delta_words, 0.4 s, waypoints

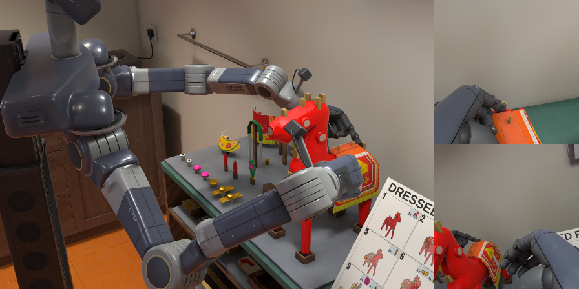R 190 494 883, -15 51 85, 96 -13 25, 29, tips 15 25 124, 21 69 125, 4 69 125, -12 70 122, -28 72 109. L 292 577 1167, 32 71 -63, -87 -3 -48, 62, tips 16 7 124, 15 -97 126, 6 -43 73, -10 -41 63, -22 -40 58. Base. Camera 832, -2 44 90, 100 4 0

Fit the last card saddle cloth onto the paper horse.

R right 0 close 1t500500500i500501500m500500500r500500500l500500500 L left 10 up 22 away 20 tipaway 0 open 5t498502499i500493498m500500501r500501503l500500501 B500500500
